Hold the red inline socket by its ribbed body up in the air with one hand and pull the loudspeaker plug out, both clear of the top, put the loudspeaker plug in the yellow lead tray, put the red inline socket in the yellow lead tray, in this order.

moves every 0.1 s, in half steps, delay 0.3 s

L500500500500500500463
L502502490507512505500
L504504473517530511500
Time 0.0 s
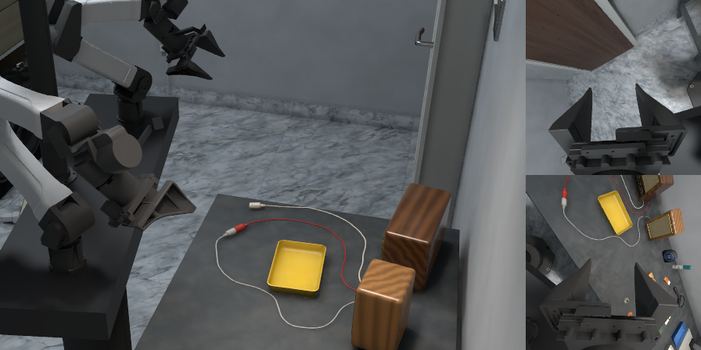C532 R471690531567574504556453431075 L481698702564576511460546421075

L507504453528550519500
L508506434537566523500
L509510423541576526500
L509512418538580525500
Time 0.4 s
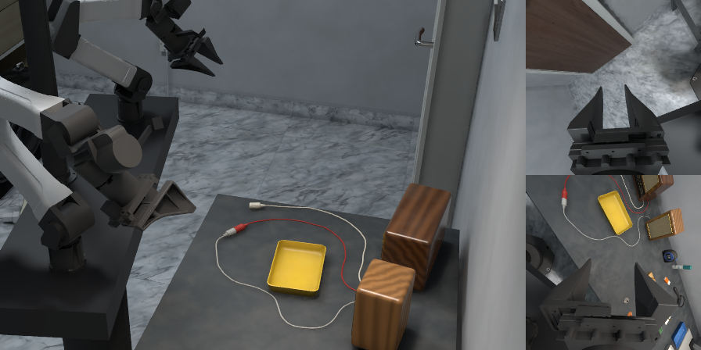C532 R471690531567574504556453431075 L482699699562578509447549431038

L511512417535584524500
L512512419535586522500
L511514417531588520500
L508514417527590517500
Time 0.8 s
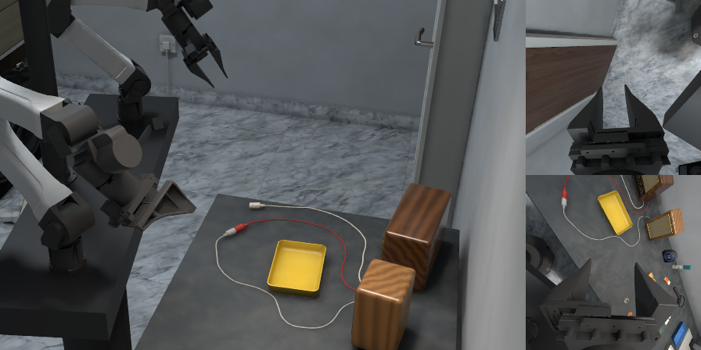C532 R471690531567574504556453431075 L483701683550586500415550483038

L508512417524590515500
L508512417521590514500
L509514418517592511500
L509516418515594510500
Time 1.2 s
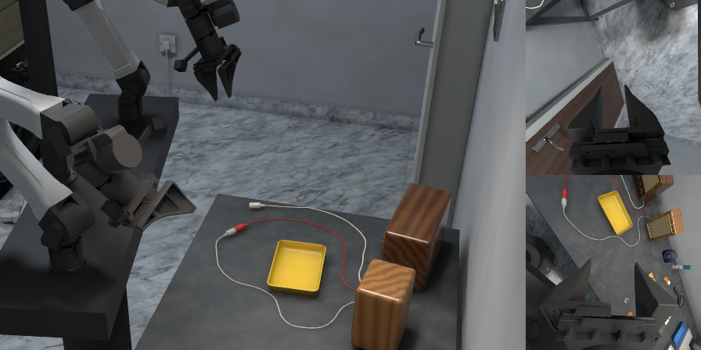C532 R471690531567574504556453431075 L485703666536593491418536545038

L509514418511594508500
L509514414507594505500
L511516413502596504500
L509518414499596503500
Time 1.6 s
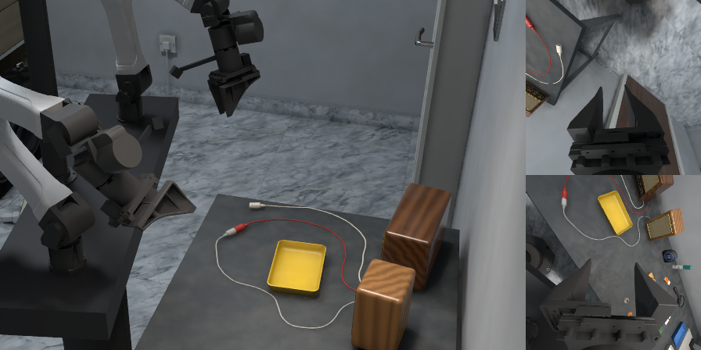C532 R471690531567574504556453431075 L487706650521596483461524589038

L508518417496596502500
L505518416491596500500
L506518418487594498500
L506518418485592497500
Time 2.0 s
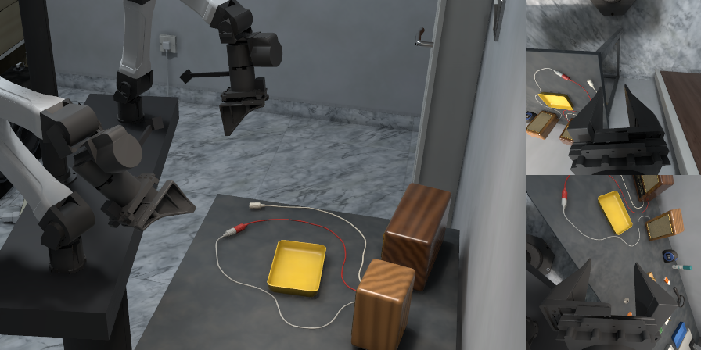C532 R471690531567574504556453431075 L489709633506597475524523595038

L506518418481592494500
L507520419476592493500
L507524419472592490500
L509526418469588489500
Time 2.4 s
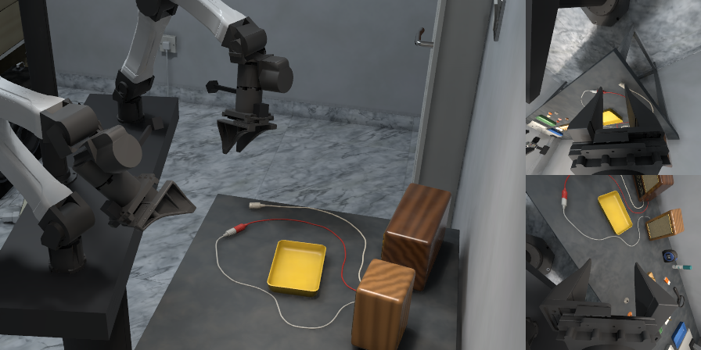C532 R471690531567574504556453431075 L491712617489594468576528558038

L507526419467588488500
L506528422464586487500
L505534425460586485500
L505540425455584483500
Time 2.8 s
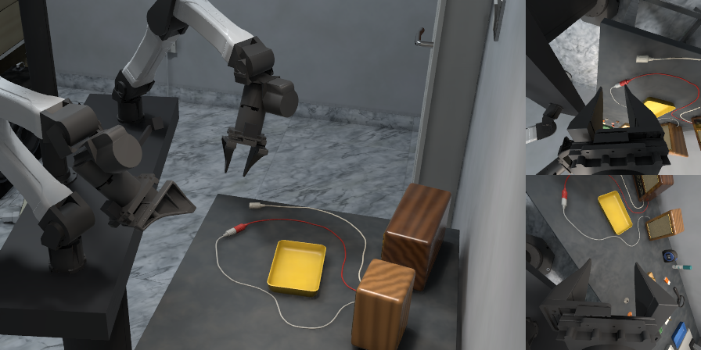C532 R471690531567574504556453431075 L493716601474588461596527496038

L505542436459572486500
L503542451467554488500
L502536470478534493500
L500530482
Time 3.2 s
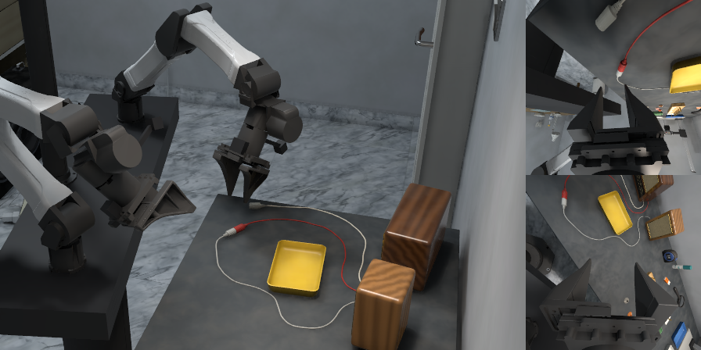C532 R471690531567574504556453431075 L494723586459580457579507439038

L499518489497506499500
L500510496
hold
hold
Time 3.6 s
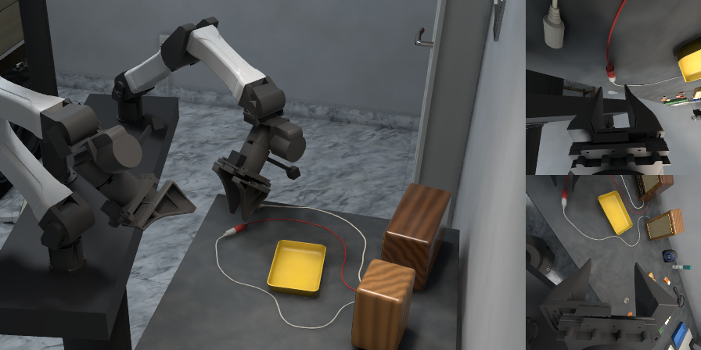C532 R471690531567574504556453431075 L495729581453577456565495424038

L499518498500498500500
L498534501
L496542502
L496538500
L496532497500500500500
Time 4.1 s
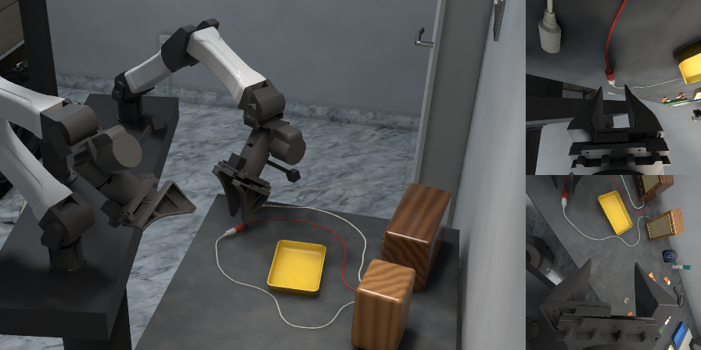C532 R471690531567574504556453431075 L495731581454577455565495424038

L498526501500500500488
L499522503
hold
L500518500500500500474
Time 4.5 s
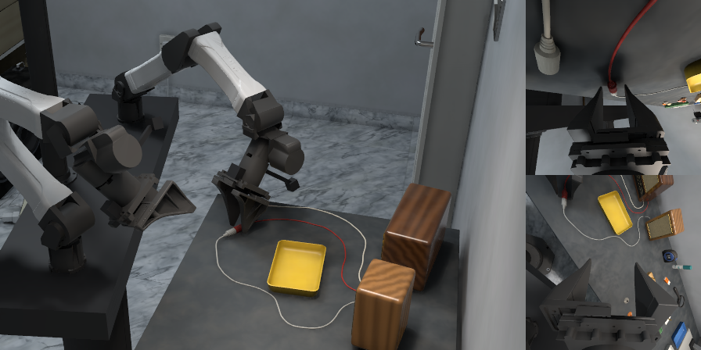C532 R471690531567574504556453431075 L495737581454577455565494424034

L500518500
hold
hold
hold
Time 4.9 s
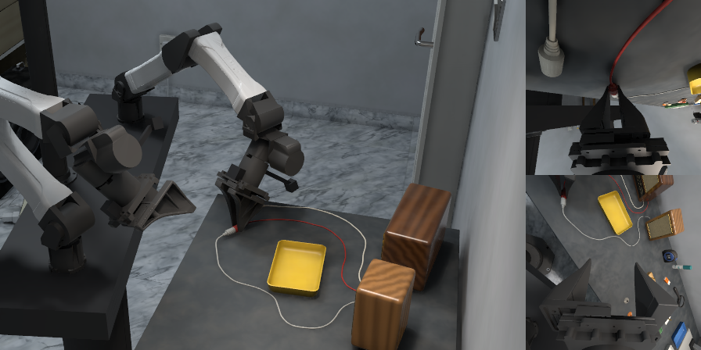C532 R471690531567574504556453431075 L494737581453576455566496425014

hold
R513504502498492501461 L504508498
R527510504496484502500 L504496498501500497500
R545516508494476501500 L503480494504492498500
R558518512491470500500 L510460493504480500500
R566518517491468500500 L514444488504470498500
R567518519491466500500 L518436483504464498500
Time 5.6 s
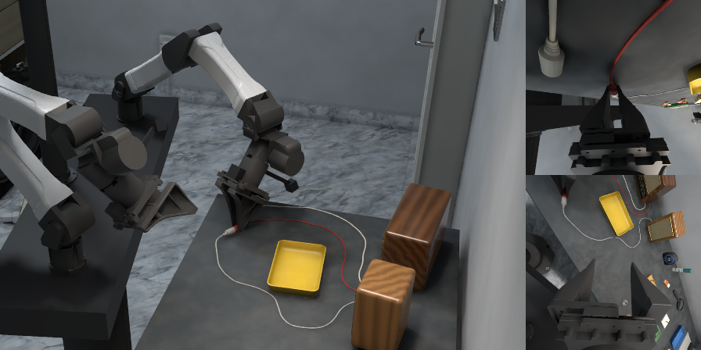C532 R473691531566575506559454434051 L494736581454576455566496425014

R562524524491466500500 L522440482504462500500
R562526531491466500500 L524446481504460503500
R556524538493466499500 L527450479503460501500
R554522542494466497500 L529452478501460502500
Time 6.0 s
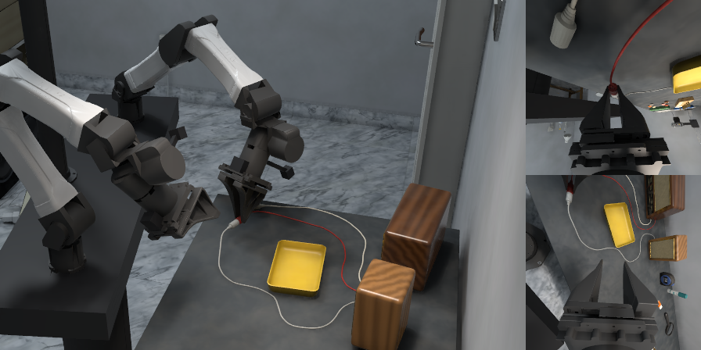C532 R485695534563576516572451451036 L496729580462578451578500438014

R549522546494466497500 L533452476499460503500
R543522552494466497500 L533452473499460503500
R536522560494466497500 L531458472496460502500
R530522561495468496500 L526472477496462505500
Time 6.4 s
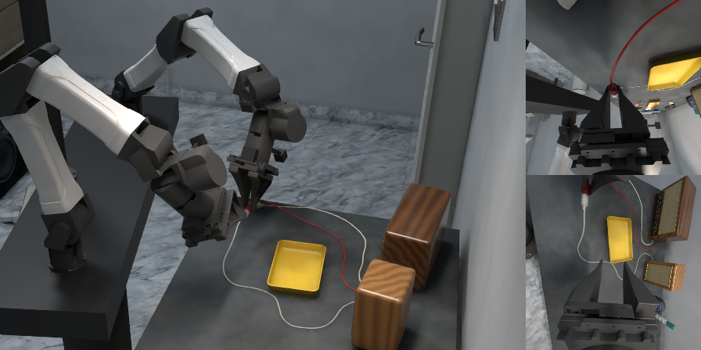C532 R497701541559577526580448471036 L501721577474579445593504463014

R521518557497472495500 L517488484498468505500
R515512546497480495500 L512492489499476503500
R509506534498488496500 L511494494498486501500
R508504523
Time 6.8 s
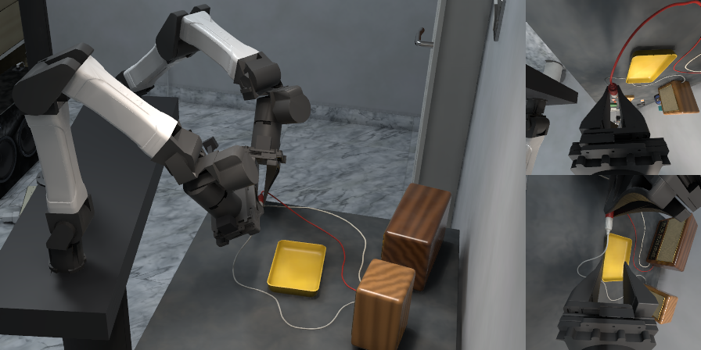C532 R504705552554577535584446492036 L507713573488578438599507489014

hold
R505500504
hold
R505498502500500500500
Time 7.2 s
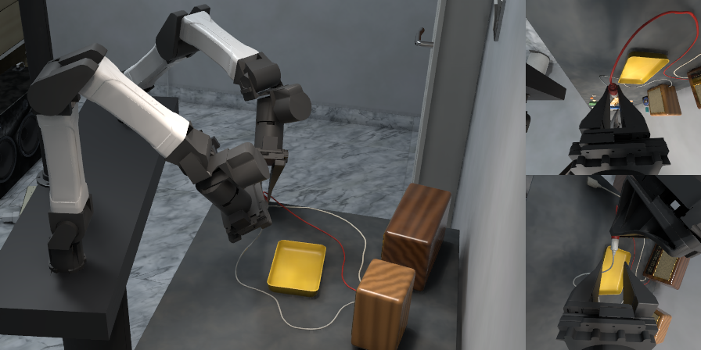C532 R506707559552576539583444500036 L508713571493578437600510500014

hold
hold
R503504510
R506510520
R510514527
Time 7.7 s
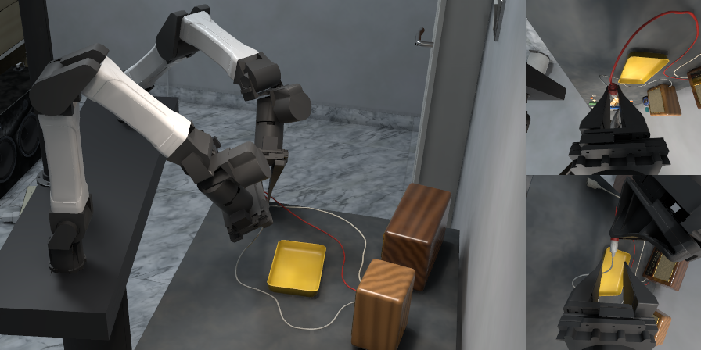C532 R506707560551576539583444500036 L508713571493578437600509500014

R508520528
R506522524
R505522518
R507516512
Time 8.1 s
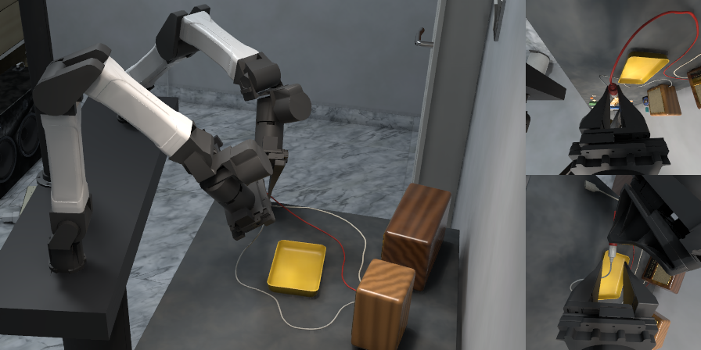C532 R507708563552576540582443500036 L508713571493578437600510500014

R506512508
hold
hold
R503502501
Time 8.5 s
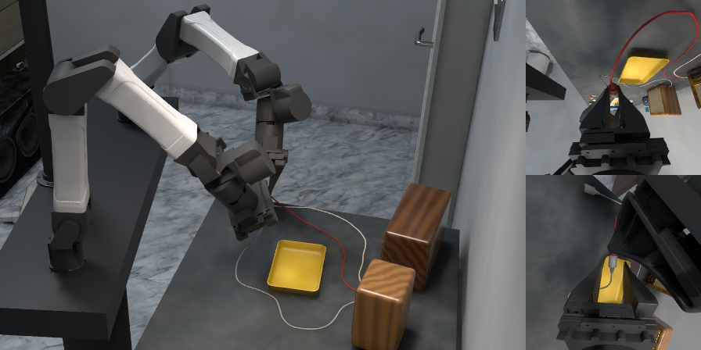C532 R509712567552576539583444500036 L508713571493578437600509500014

R503502501500502500464
hold
hold
hold
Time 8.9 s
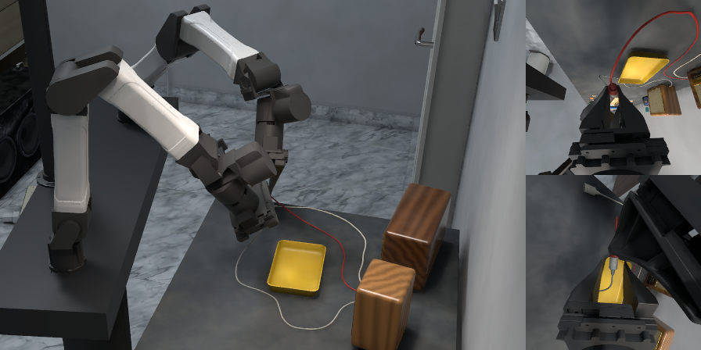C532 R509712567551576539583444500036 L508713571493578437600510500014

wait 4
R505506484496506500500 L502506521508496502500
R512510467489512501500 L504518546516492505500
R515514456485516501500 L499524562523490510500
R517518443482520500500 L497532581530488514500
R520520431479524500500 L498538594535486515500
R521524421476526501500 L496542608540484515500
R522526414474530502500 L495544618543482518500
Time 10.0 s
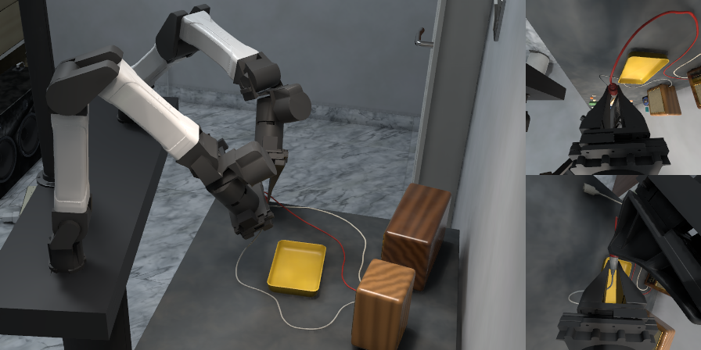C532 R509713566552577538583444499013 L509714573493578438600509501014

R526526407471532502500 L494548625546480519500
R519516433 L496534595535486515500
hold
hold
hold
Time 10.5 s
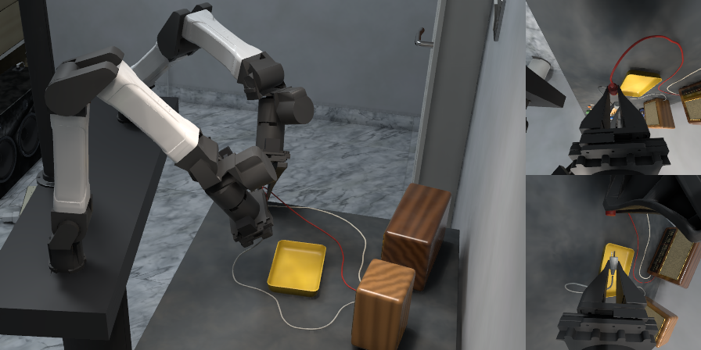C532 R512715556554580525583445495013 L509718584492586449599514509014

R507504492 L528488501494504492500
R514504488 L558482503485506488500
R523504483494508501500 L578478502476508481500
R531504477490516503500 L582482506473510478500
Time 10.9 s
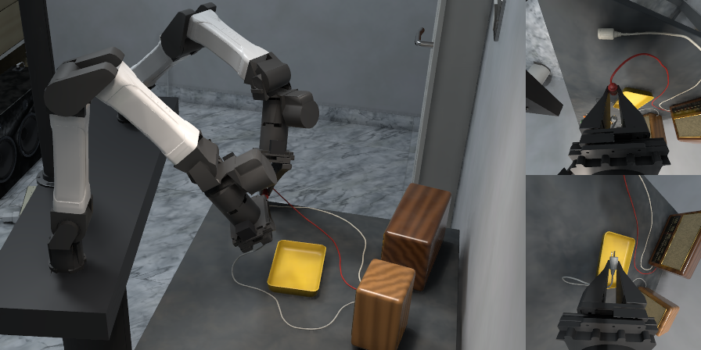C532 R512716554555581522583445494013 L509720590490589455598517512014

R539506470486522503500 L570490508476508481500
R545508465484526504500 L548492506483506484500
R545512469484528504500 L523492501490504489500
R544516472486528503500
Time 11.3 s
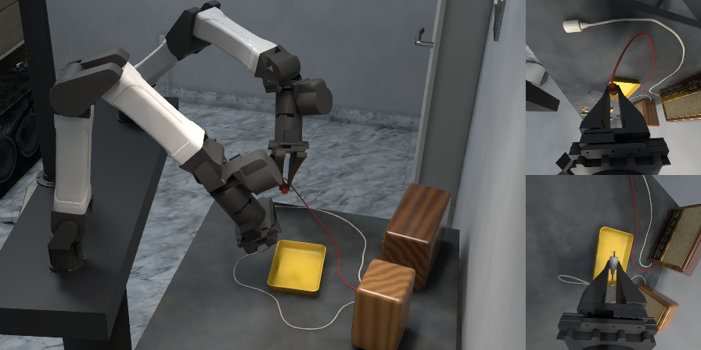C532 R516716552555582517583445492013 L522717590497582444600507506014

R537524476486528503500
R530530480485526501500
R519530485487522500500 L504486498
R511520492491516500500
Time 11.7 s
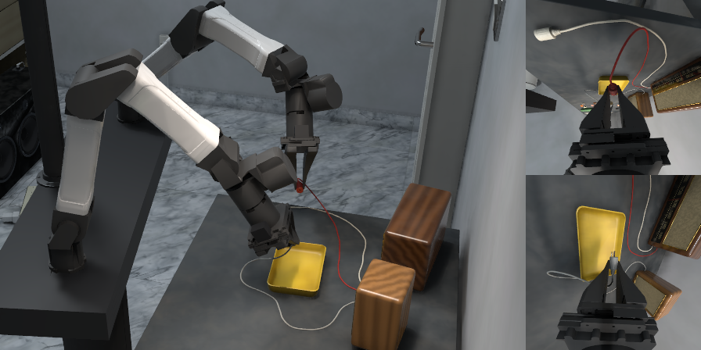C532 R525719545555583497582445482013 L528717591501578438600501503014

R507508496496510500500
R504502500497504499500
hold
hold
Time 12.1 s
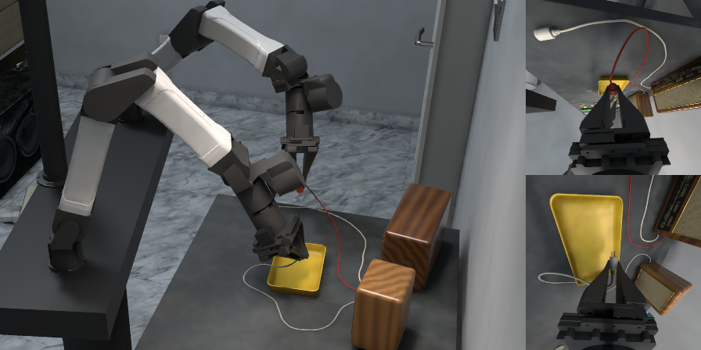C532 R528724542552583482579445475013 L528717591501578438600501503014

R506524511
R509546520
R507554517
R500546504
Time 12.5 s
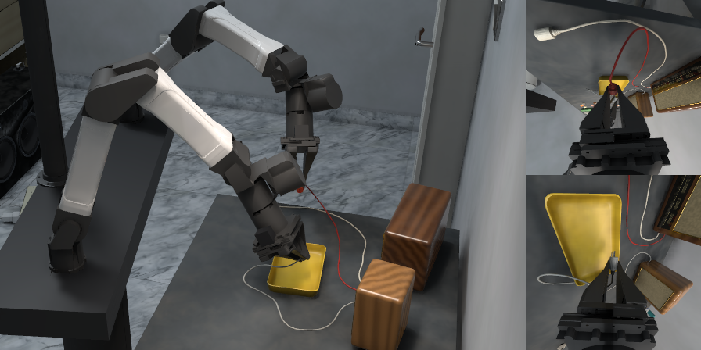C532 R529724542552583480579444474013 L528717591501578438600501503014

R499536498
R499528503
R498520501
hold
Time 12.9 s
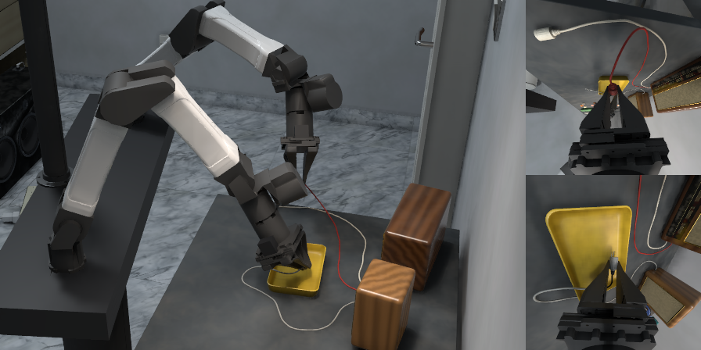C532 R530732544552583480579444474013 L528717591501578438600501503014

hold
R493508499498500505516
R493502499
R489502501
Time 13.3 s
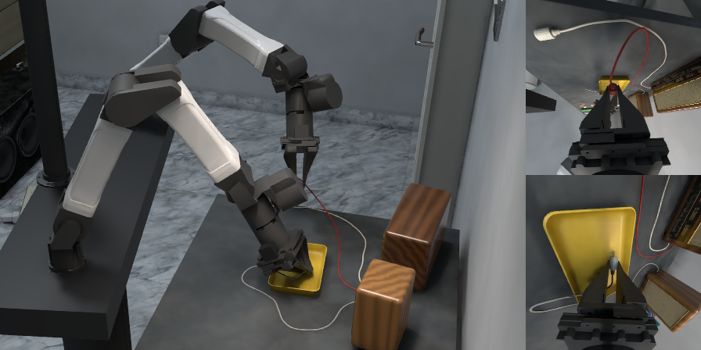C532 R531734544554582481578443474013 L528717591501578438600501503014

R485502497
R483486498
R478466498499500503500
R473438478
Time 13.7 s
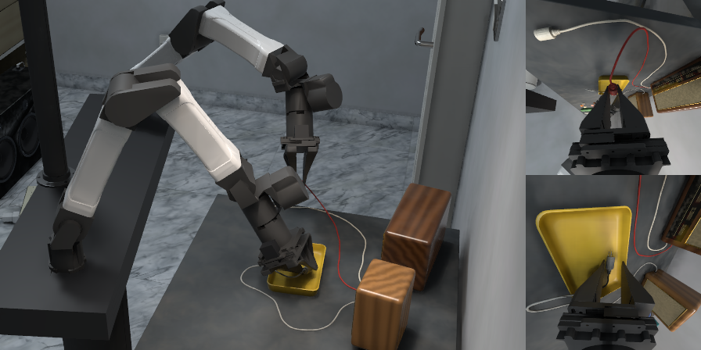C532 R532733544554582480578443474029 L528717591501578438600501503014

R463422461500500500540
R458428438500500500540
R454442422500500500540
R452460414499500503525
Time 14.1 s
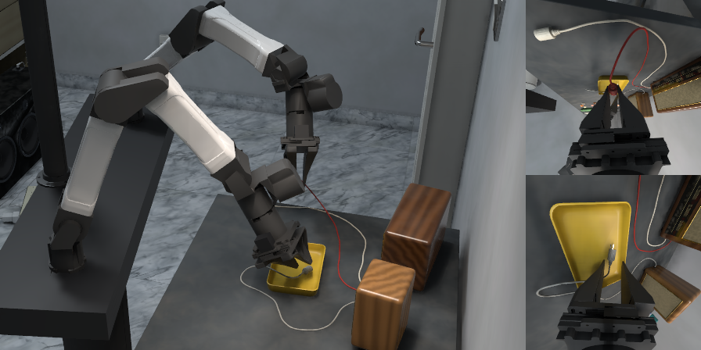C532 R528727543552583480579444474029 L528717591501578438600501503014

R455468411
R459472409
R461476410
R469484428
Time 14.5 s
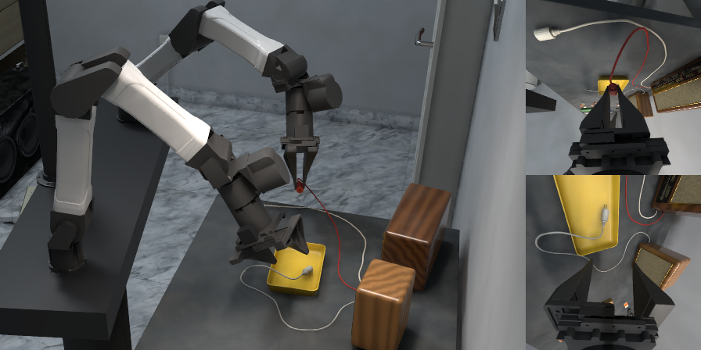C532 R520714528553583479578444474073 L528717591501578438600501503014

R477492453
R487494475
hold
hold
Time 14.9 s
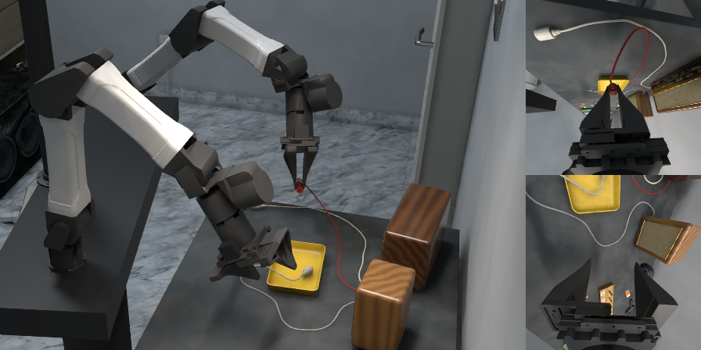C532 R513710511552583479579444474075 L528717591501578438600501503014

hold
hold
hold
hold
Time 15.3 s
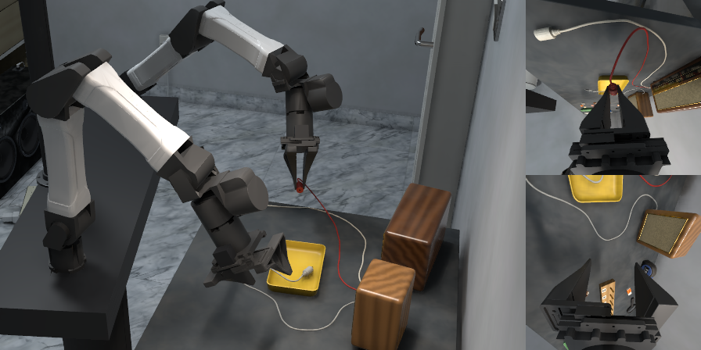C532 R511710508552583480579445474075 L528717591501578438600501503014

hold
hold
hold
hold
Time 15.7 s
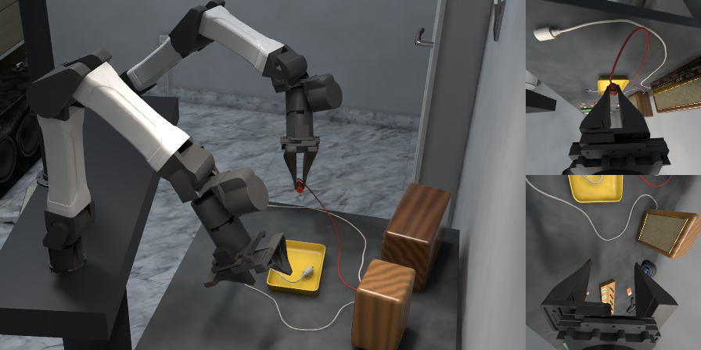C532 R511710508551583480579445474075 L528717591501578438600501503014

hold
hold
hold
hold
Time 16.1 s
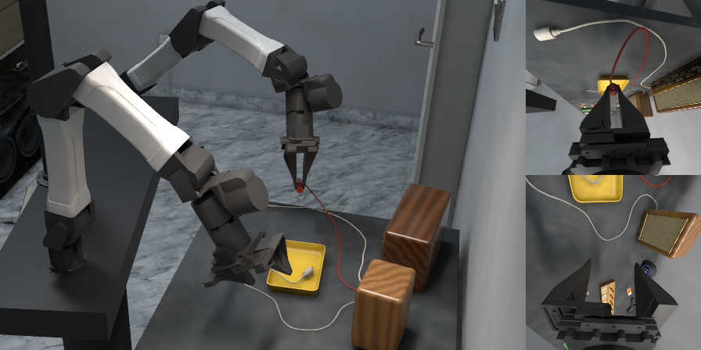C532 R511710508551583480579445474075 L528717591501578438600501503014

hold
hold
hold
hold
